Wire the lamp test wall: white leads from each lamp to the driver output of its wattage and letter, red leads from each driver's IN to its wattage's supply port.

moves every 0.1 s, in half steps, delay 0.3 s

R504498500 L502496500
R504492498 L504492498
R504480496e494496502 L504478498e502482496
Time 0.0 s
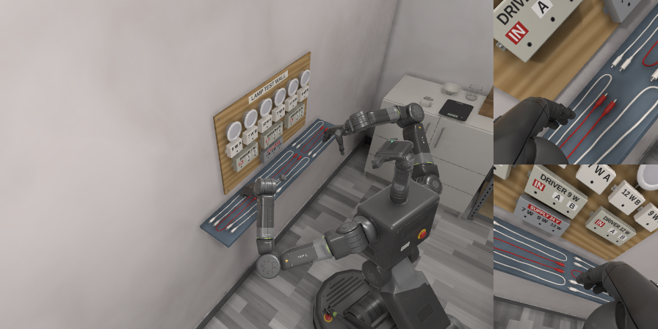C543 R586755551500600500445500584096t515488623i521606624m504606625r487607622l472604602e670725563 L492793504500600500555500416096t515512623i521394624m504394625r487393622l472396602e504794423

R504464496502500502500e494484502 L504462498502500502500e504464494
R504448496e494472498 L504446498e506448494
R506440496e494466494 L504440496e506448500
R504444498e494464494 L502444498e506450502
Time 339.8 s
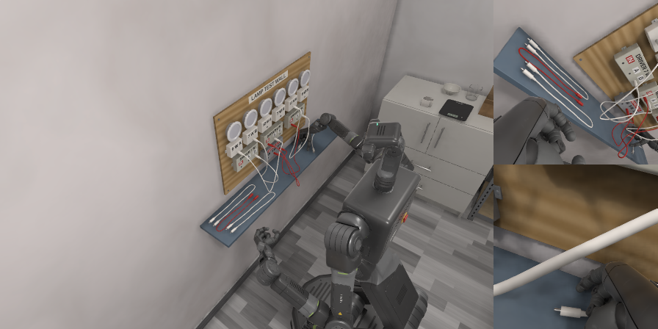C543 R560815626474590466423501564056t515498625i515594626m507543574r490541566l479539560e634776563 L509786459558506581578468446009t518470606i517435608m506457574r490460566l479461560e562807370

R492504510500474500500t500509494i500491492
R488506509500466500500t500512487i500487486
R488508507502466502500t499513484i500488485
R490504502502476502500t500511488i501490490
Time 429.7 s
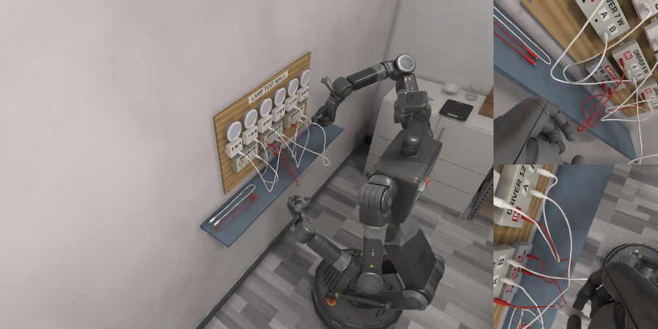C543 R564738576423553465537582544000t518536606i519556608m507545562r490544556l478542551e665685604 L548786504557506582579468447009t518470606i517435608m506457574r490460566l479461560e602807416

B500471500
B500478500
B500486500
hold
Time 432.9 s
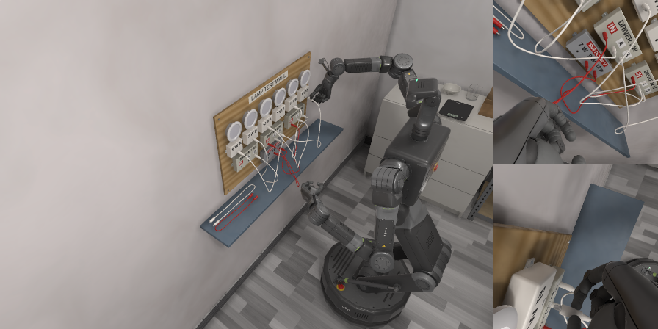C543 R570744634423553465536582544000t518535607i521556608m506545563r490544556l478542551e675699631 L564786523557506582579468447009t518470606i517435608m506457574r490460566l479461560e618807435

hold
Rt502510495
hold
hold
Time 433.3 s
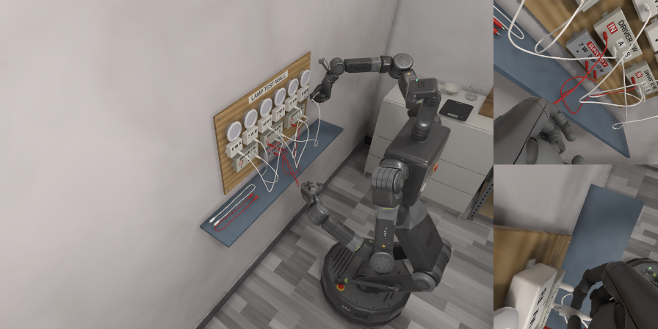C543 R570744634422553465536582544000t518535607i522556608m506545563r490544556l478542551e675699631 L564786523557506582579468447009t518470606i517435608m506457574r490460566l479461560e618807435

hold
hold
hold
R494502502498504496500
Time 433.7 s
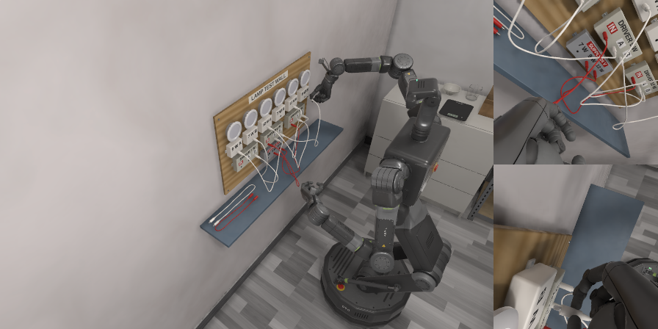C543 R570744634422553465536582544000t518535607i522556608m506545563r490544556l478542551e675699631 L564786523557506582579468447009t518470606i517435608m506457574r490460566l479461560e618807435

R488504501496506494500
R488506501496506496500
hold
Rt503510495
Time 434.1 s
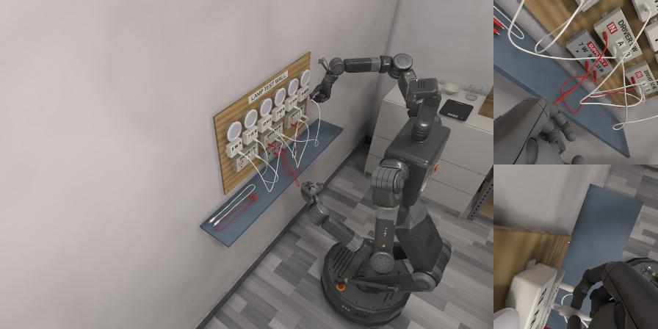C543 R570744635423553466537582543000t518535607i522556608m506545563r490544556l478542551e675699631 L564786523557506582579468447009t518470606i517435608m506457574r490460566l479461560e618807435

hold
hold
hold
hold
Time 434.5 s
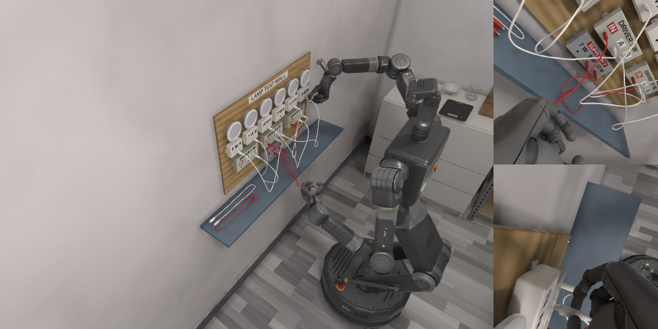C543 R568745635423554467540582541000t518535607i522556608m506545563r490544556l478542551e673699630 L564786523557506582579468447009t518470606i517435608m506457574r490460566l479461560e618807435

R496498502
R492496506500500498500
R490496508
R490496508
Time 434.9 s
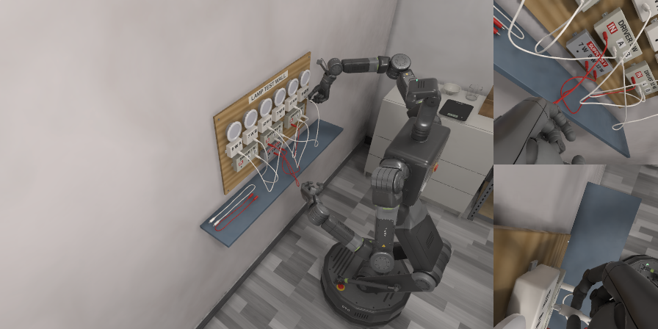C543 R568745635423554467540582541000t518535606i522556608m506545563r490544556l478542551e673699630 L564786523557506582579468447009t518470606i517435608m506457574r490460566l479461560e618807435

hold
Rt503511494i499489494
Rt504513493i500488492
Rt504515491i500486491
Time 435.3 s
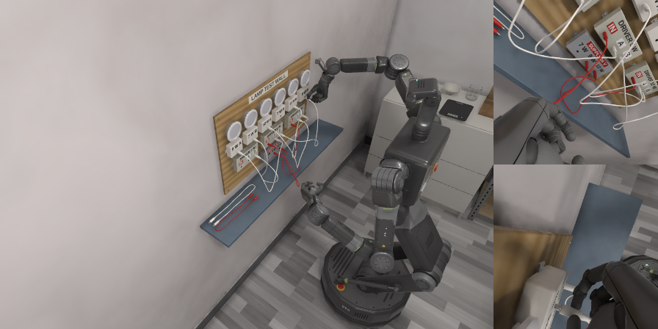C543 R566745636423555467541582541000t518535606i522556608m506545563r490544556l478542551e670699630 L564786523557506582579468447009t518470606i517435608m506457574r490460566l479461560e618807435

Rt504517490i502485490
Rt504519488i504484489
Rt504521487i504483488
R500504504498500500500
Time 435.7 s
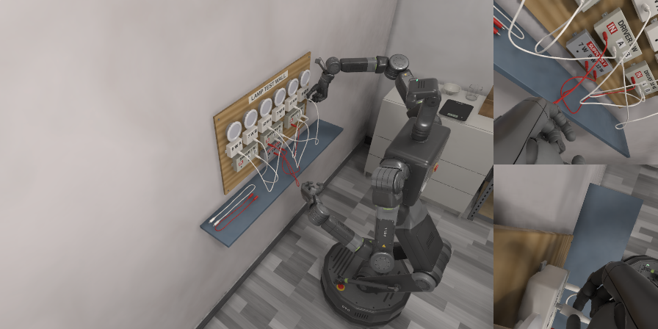C543 R566744636423554467540582541000t519535606i519555608m506545563r490544556l478542551e670699630 L564786523557506582579468447009t518470606i517435608m506457574r490460566l479461560e618807435

hold
hold
hold
R502502506502502502500
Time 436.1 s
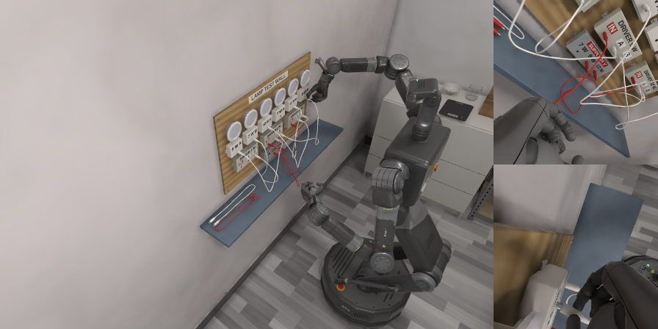C543 R566744636423554467540582541000t519536606i519555608m506545563r490544556l478542551e670699630 L564786523557506582579468447009t518470606i517435608m506457574r490460566l479461560e618807435

R504498508506502504500
R506496510508504508500
R505496512508504508500
R504496510
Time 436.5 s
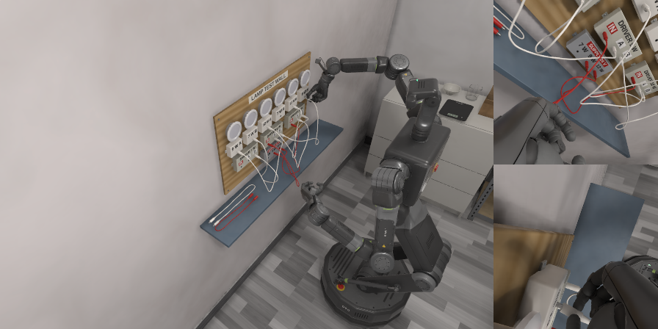C543 R566744636423554467540582541000t519536606i519555608m506545563r490544556l478542551e670699630 L564786523557506582579468447009t518470606i517435608m506457574r490460566l479461560e618807435

hold
hold
R502498508
hold
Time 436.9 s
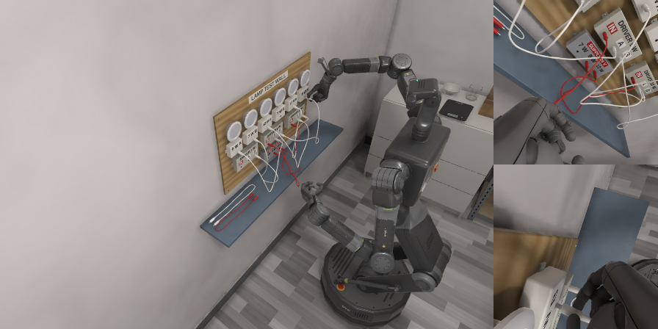C543 R567744636420552471536582545000t519536606i519556608m506545563r490544556l478542551e673698630 L564786523557506582579468447009t518470606i517435608m506457574r490460566l479461560e618807435

R498498510500500502500e500496498
R493496512502496502500t503520487i505482487
R487494515
R483494517502498502500
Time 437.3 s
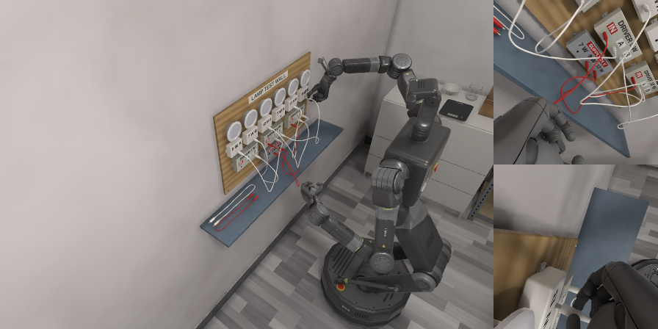C543 R567743637420552471536582545000t519536606i519556608m506545563r490544556l478542551e674698630 L564786523557506582579468447009t518470606i517435608m506457574r490460566l479461560e618807435

R483494515
R485494513
hold
Ri505481485
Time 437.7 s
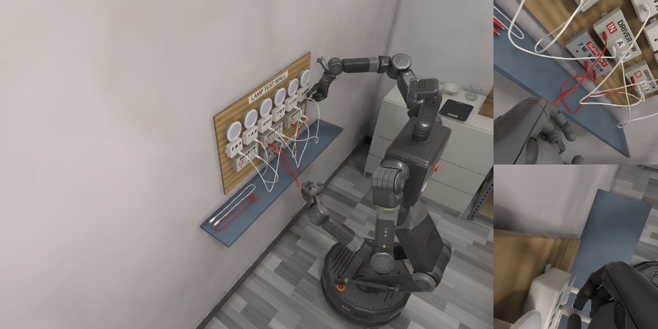C543 R566743638420552469535581546000t518537606i518556609m506545563r490544556l478542551e672698630 L564786523557506582579468447009t518470606i517435608m506457574r490460566l479461560e618807435

hold
R492494508
hold
R494494506
R500496500
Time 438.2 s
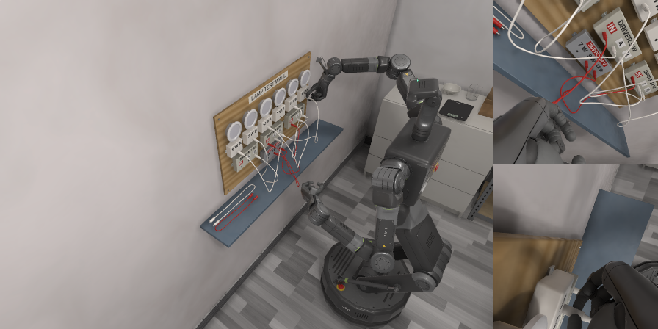C543 R565743638420552470535582546000t518537606i518556609m506545563r490544556l478542551e671699630 L564786523557506582579468447009t518470606i517435608m506457574r490460566l479461560e618807435

R508496494
R508496494
hold
hold
hold
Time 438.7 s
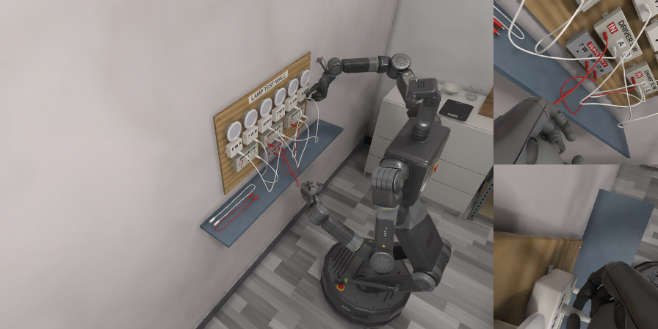C543 R565743638420551470535582546000t520536606i518556609m506545563r490544556l478542551e673698630 L564786523557506582579468447009t518470606i517435608m506457574r490460566l479461560e618807435

hold
Rt500510494i502489493 L480502493494502508500
Rt499500500i500499500 L460506490487506513500
Rt500499500i500501500e504516508 L462504490
Rt500498500i500502500e503538518
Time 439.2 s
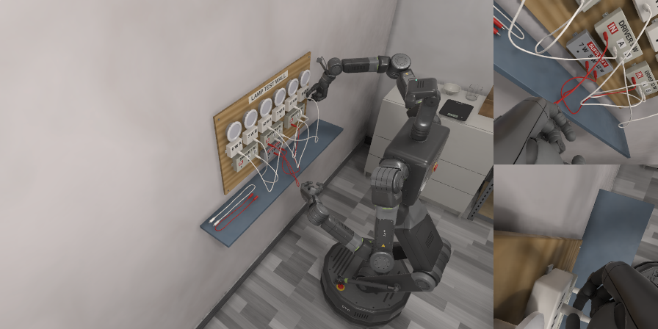C543 R565743638420551470535582546000t520536606i518556609m506545563r490544556l478542551e673698630 L563786523557506582578467447009t518470606i517435608m506457574r490460566l479461560e618807435

Rt500498500i500502499e503552522
Rt500497500i500502500e497554520
Rt499495501i499507499m500499504r500498503l500498503e495554518
Rt498496500i499506499m500498507r500499503l500499503e493556516
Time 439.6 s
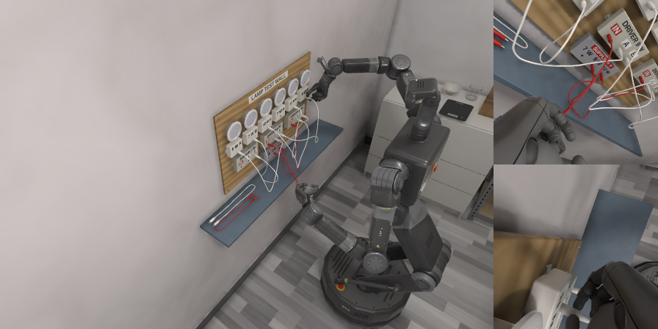C543 R566743638420551470535582546002t520535607i518558609m506545563r490544556l478542551e673701632 L558788522559514579579469447009t518470606i517435608m506457574r490460566l479461560e611806434

Ri499503499m500498507r500498506l501498506e489556514
Rm500499507r500499503l500499504e487560511 L500500500
Ri500499500l500500503e484560509
Rr500500502l500500502e482558505 Le500500500
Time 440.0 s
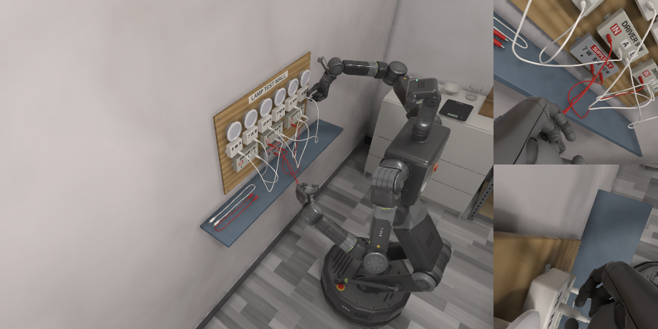C543 R566743637420551470535582546009t519530607i518564608m507544566r490542558l478541553e672712635 L558787522559514580579469447009t518470606i517435608m506457574r490460566l479461560e611806434

Rm500501502e482554503 Le498502498
Rr500500502e476560499
Rr500500502l501500501e478552497 L500494500500500502500
Re474556493 L500498500
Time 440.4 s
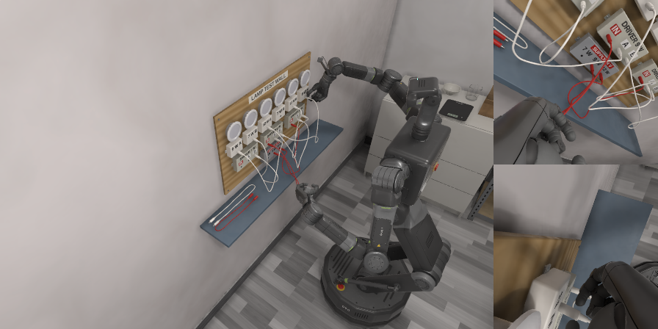C543 R566743638420551470535582546009t518530607i518564608m507543573r490541562l478540557e669723637 L558787522559514580579469447009t518470606i517435608m506457574r490460566l479461560e611805434

Rr500500502e470554491
Rr500499501l500499501e467556487
Rr500499501e465554484
R504494500e467548483 L494498498498502502500
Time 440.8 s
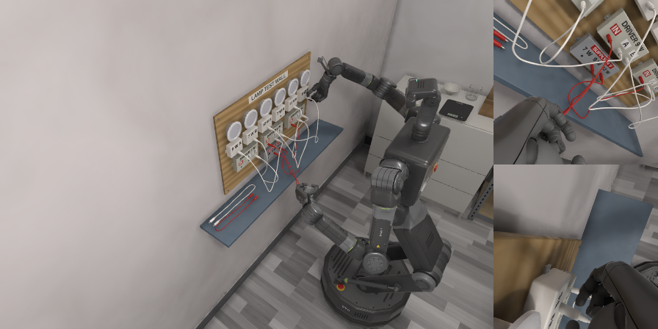C543 R566743638420551470535582546009t518530607i518564608m507544574r490541565l479540559e665733637 L558787522559515580579470447009t518470606i517435608m506457574r490460566l479461560e611806433

R522490503 L454506490485506513500
R546482502 L411514480473512527500
R577484485e561506521 L377520473464514536500
R596496464502496504500 L373522472464516538500
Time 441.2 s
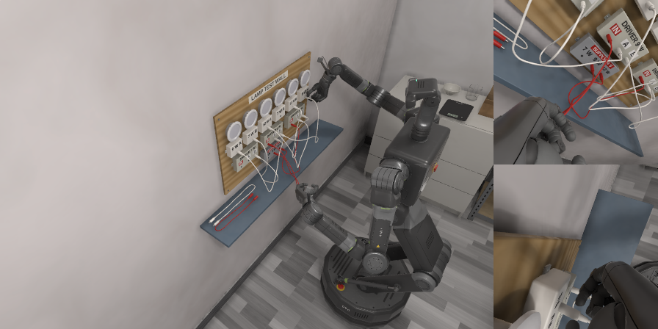C543 R566743638420551469535582546009t518530607i518564608m507544574r490540566l478539560e658744634 L558788522559515579579470447009t518470606i517435608m506457574r490460566l479461560e610806433

R602502456509486516500 L373522476462516538500
R598508458519474533500 L377522483462516538500
R590520464524466541500 L376524493462516540500
R583532470524464543500 L382528505462516540500
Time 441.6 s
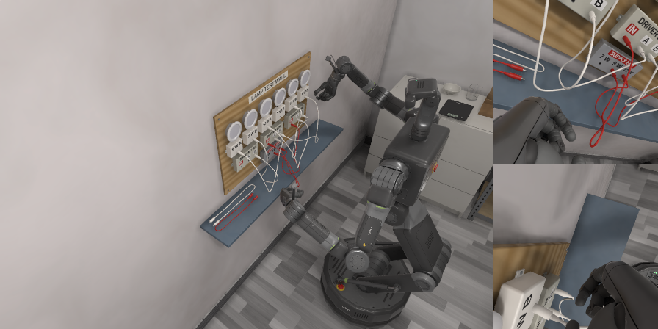C543 R578741635419551470534582547009t518530607i518564608m507544574r490540566l478539560e667747636 L537792517560542568580475445009t518470606i517435608m506457574r490460566l479461560e588798431

R571540475522466539500 L395526519466514537500
R561544481520470537500 L409526528471512533500
R551542484519474533500 L425522531475510527500
R547538486517476529500 L445518526481506521500
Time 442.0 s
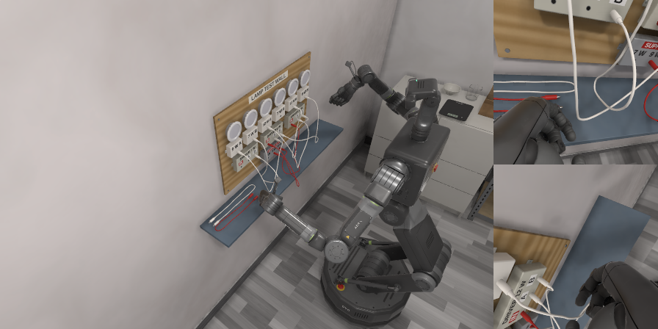C543 R595744628415536460504579561009t518530607i518564608m507544574r490540566l478539560e694758637 L513799514552571547579481441009t518470606i517435608m506457574r490460566l479461560e567787435

R543536486517478527500e600508448 L461514520487504517500
R541536486515478527500e579528443 L471512517489504514500
R543542482517476529500 L479508513
R549550482519474533500 L490502508496502504500
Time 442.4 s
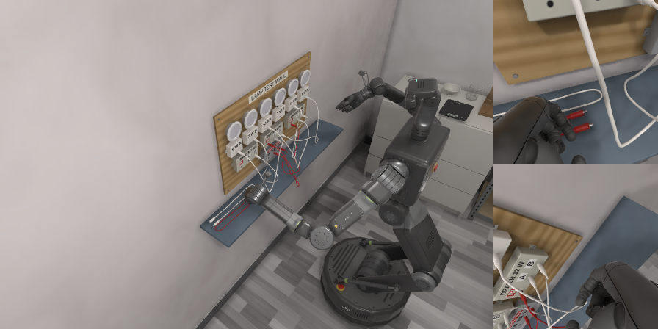C543 R605751624417524450478569569009t518530607i518564608m507544574r490540566l478539560e721762629 L498803517543585531577484439009t518470606i517435608m506457574r490460566l479461560e556781445

R555558478520472537500
R557566471522472537500 L502498500500500502500
R554578454519476531500
R547596436
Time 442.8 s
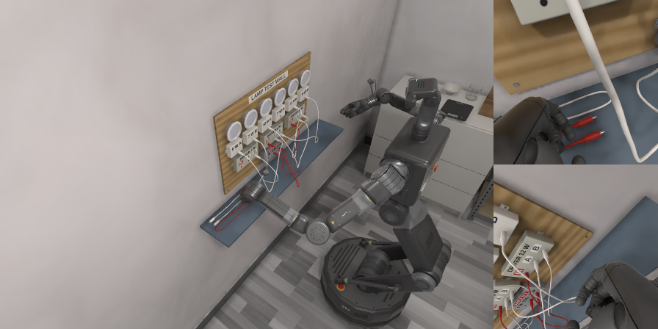C543 R614759620423513438453553571009t518530607i518564608m507544574r490540566l478539560e734772616 L492806520537590525577485438009t518470606i517435608m506457574r490460566l479461560e554779449

R537598430504494506500
R525582435
R514556455
R505528478
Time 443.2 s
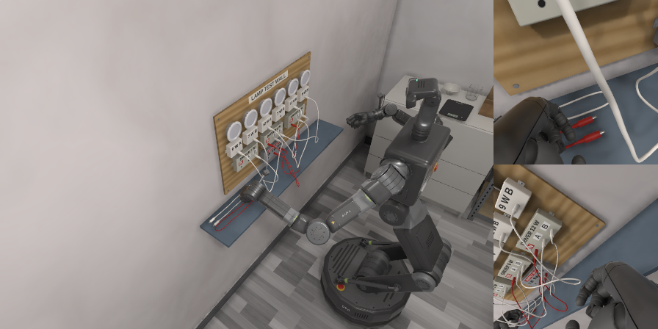C543 R625773612430506428434533567009t518530607i518564608m507544574r490540566l478539560e739790592 L492806520536590525577486438009t518470606i517435608m506457574r490460566l479461560e554779449

hold
R500500502
hold
Lt499502500i500498499
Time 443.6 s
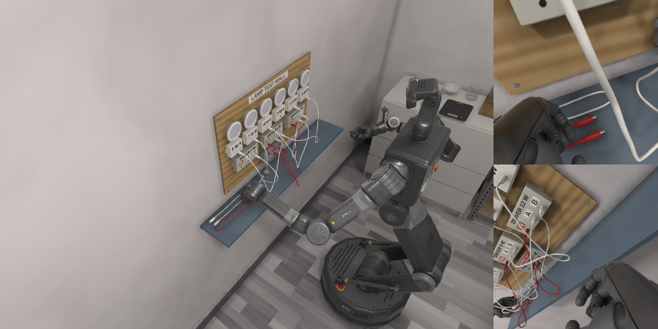C543 R629786602431506428433533567009t518530607i518564608m507544574r490540566l478539560e742794578 L492806519536590525577486438009t518470606i517435608m506457574r490460566l479461560e554779449

L504504506t499508502i499493500
L506508510t497513501i498488500
L509512512t498514506i498484507
L509512512t498515512i499483515
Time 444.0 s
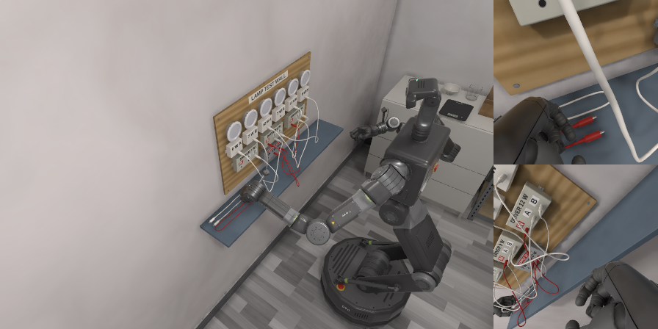C543 R629786602431506428433533567009t518530607i518564608m507544574r490540566l478539560e742794578 L492806520536590525577486438009t518470606i517435608m506457574r490460566l479461560e554779449

L509512512t500512514i500490513
L509512512i500497507
L509512512i500499502
L509516512
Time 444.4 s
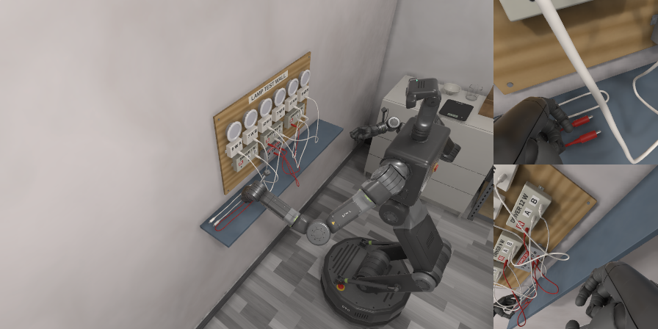C543 R629786602431506428433533567009t518530607i518564608m507544574r490540566l478539560e742794578 L494808521536590525577486438035t515487613i515416616m506457574r490460566l479461560e555781450

L506522508t500501500
L502528502
L508522492
L519512485
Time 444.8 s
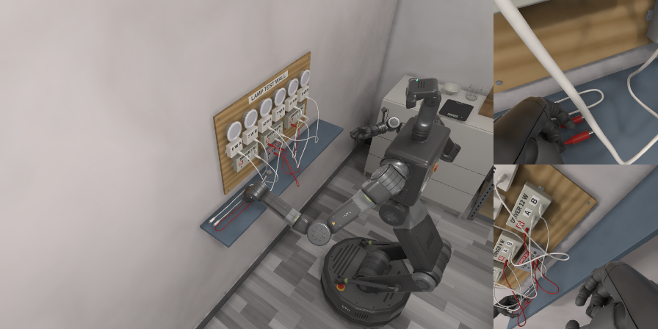C543 R629786602431506428433533567009t518530607i518564608m507544574r490540566l478539560e742794578 L495810524536590525577486438045t516494623i515411624m506457574r490460566l479461560e556782450

L527506479500500498500
L525506479
L510506492502500502500i499503501
L494508508504500504500i499504501
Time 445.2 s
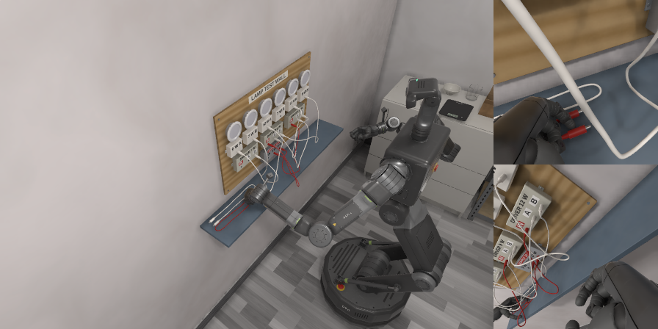C543 R629786602431506428433533567009t518530607i518564608m507544574r490540566l478539560e742794578 L497814523536590525577487438047t515495623i516409623m506457574r490460566l479461560e558784448

L481508517506500506500
L477510521506500508500i499501500
L481508517i499497500
Li499496500
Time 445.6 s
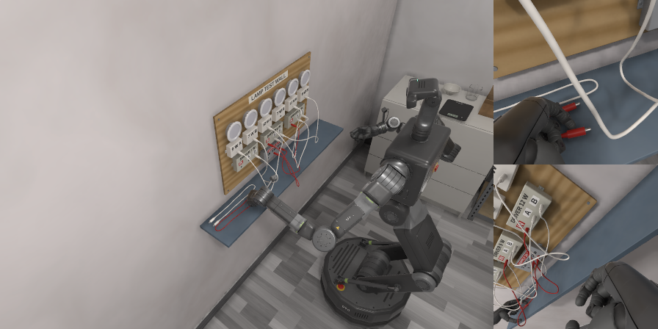C543 R629786602431506428433533567009t518530607i518564608m507544574r490540566l478539560e742794578 L499814521534590527578490438046t516495623i515412624m506457574r490460566l479461560e560785445

Li499494500
Li498493499
hold
L498508504500504500500t499497496i499501492
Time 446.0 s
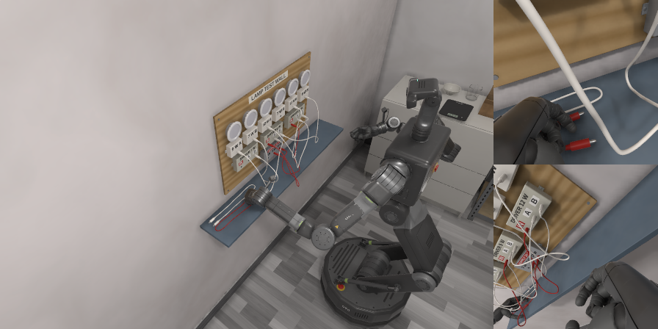C543 R629786602431506428433533567009t518530607i518564608m507544574r490540566l478539560e742794578 L496815524530591530578495437044t516495623i515416624m506457574r490460566l479461560e560786448

L494514508502512502500t500492489i501509484
L491516512504518504500t501489485i502511486
L489514516506522504500t501489488i502510492
L491512514504518504500t501489494i501510498
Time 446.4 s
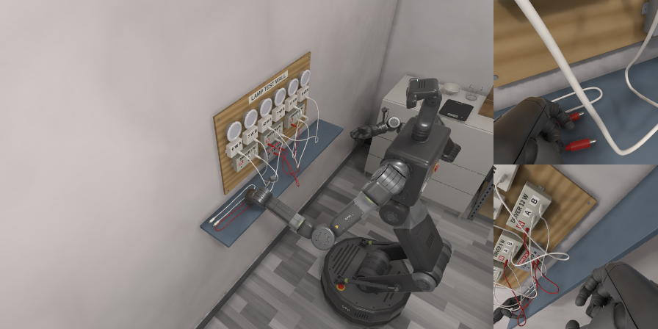C543 R629786602431506428433533567009t518530607i518564608m507544574r490540566l478539560e742794578 L496815524530591530577496437045t515495622i514412622m506457574r490460566l479461560e560786448

L498512508502510502500t501490498i501511500
L502516504t501490499i500505500
L502516500i501504501
L500516500t499502499i500503499l500500499
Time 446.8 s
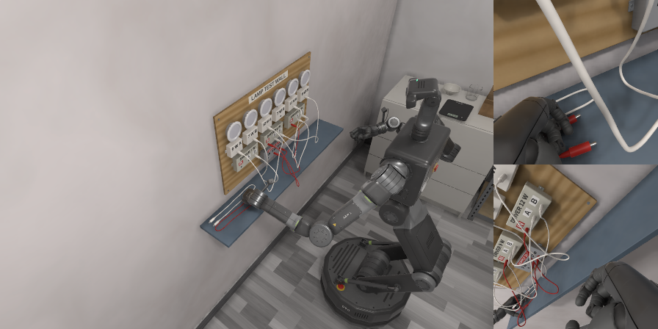C543 R629786602431506428433533567009t518530607i518564608m507544574r490540566l478539560e742794578 L494817526531590529570499428026t516482607i516426608m506457574r490460566l479461560e558786452

Lt500496497i502510496m500500498r500500497l500500498
Lt501487494i503516492m500500497l501500497
Lt502483494i503516492m500500497r500500497
Lt500503503i498491504m500500502r500500502l500500502
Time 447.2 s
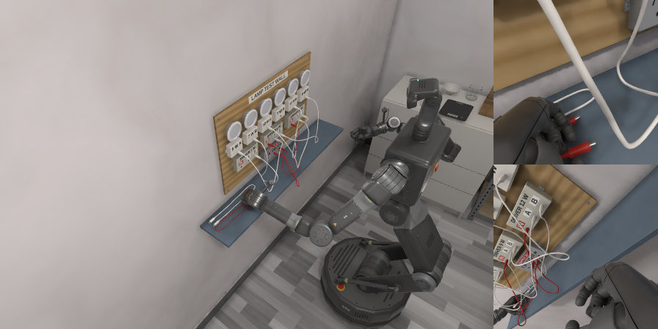C543 R629786602431506428433533567009t518530607i518564608m507544574r490540566l478539560e742794578 L494818526530591530568501427010t517472606i518437607m506457574r490460566l479461560e559786452

L500500500t500503503i497490505r500500502l500500502
Lt500504503i497488505r500500502
Lt499504503i498495502r500500501l500500501
Lt499504502
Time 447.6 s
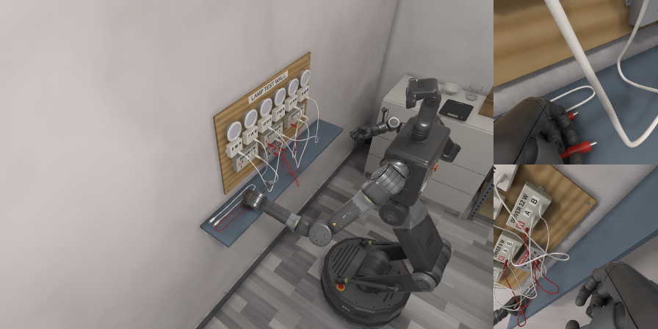C543 R629786602431506428433533567009t518530607i518564608m507544574r490540566l478539560e742794578 L494820526531590529568500427002t518467604i520444604m506457571r490460563l479461557e558786452

hold
Li499499501
hold
Lt499500500i500501500
